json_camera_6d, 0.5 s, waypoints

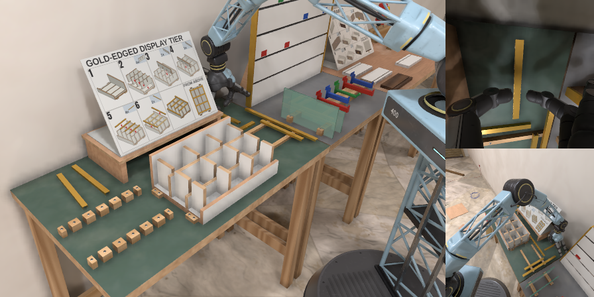R -3 -164 1590, 8 76 64, 68 -51 52, 23, tips 0 -25 158, 30 125 157, 0 22 160, -30 125 157. Base. Camera 768, 3 -84 -55
{"arm": {"position": [-0.003, -0.164, 1.590], "rotation": [-0.725, -0.392, 0.566, 0.683, -0.511, 0.522], "gripper": 0.023, "thumb": [0.000, -0.025, 0.158], "index": [0.030, 0.125, 0.157], "middle": [0.000, 0.022, 0.160], "ring": [-0.030, 0.125, 0.157]}, "base": [0.000, 0.000, 0.000]}

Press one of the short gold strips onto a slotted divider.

{"arm": {"position": [-0.004, -0.147, 1.602], "rotation": [-0.725, -0.393, 0.566, 0.684, -0.511, 0.521], "gripper": 0.025, "thumb": [0.000, -0.025, 0.158], "index": [0.030, 0.125, 0.157], "middle": [0.000, 0.023, 0.161], "ring": [-0.030, 0.124, 0.158]}, "base": [0.000, 0.000, 0.000]}
